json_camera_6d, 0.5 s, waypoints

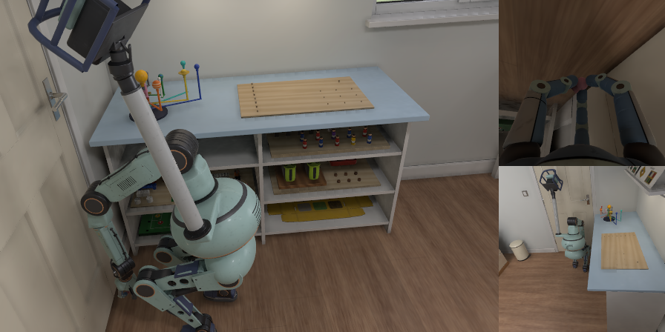R -557 572 1833, -15 64 75, -99 -5 -16, 14, tips 0 -16 146, 14 8 146, -12 7 146. Base. Camera 1536, -5 -84 -54
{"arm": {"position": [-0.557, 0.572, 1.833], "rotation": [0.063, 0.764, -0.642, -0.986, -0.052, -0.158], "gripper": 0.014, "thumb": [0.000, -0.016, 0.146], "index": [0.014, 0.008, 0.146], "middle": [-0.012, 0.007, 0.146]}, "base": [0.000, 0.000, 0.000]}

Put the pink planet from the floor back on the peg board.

{"arm": {"position": [-0.558, 0.572, 1.834], "rotation": [0.060, 0.765, -0.641, -0.986, -0.053, -0.155], "gripper": 0.000, "thumb": [0.000, -0.008, 0.142], "index": [0.003, 0.001, 0.141], "middle": [-0.002, 0.002, 0.141]}, "base": [-0.080, -0.019, 0.000]}
